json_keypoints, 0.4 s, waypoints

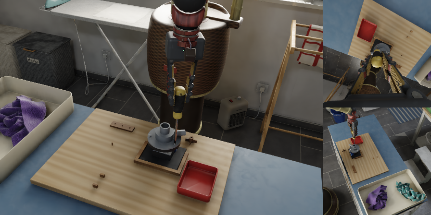R 617 209 283, 0 -1 -100, 54 -84 1, 31. Camera 1292 459 759, -74 -33 -59, -44 90 4
{"arm": {"points": [617.2, 210.5, 403.2, 603.4, 230.2, 282.9, 631.0, 187.5, 283.5]}}

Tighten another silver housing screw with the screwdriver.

{"arm": {"points": [618.7, 208.6, 410.5, 610.7, 212.4, 290.4, 627.6, 201.7, 290.6]}}
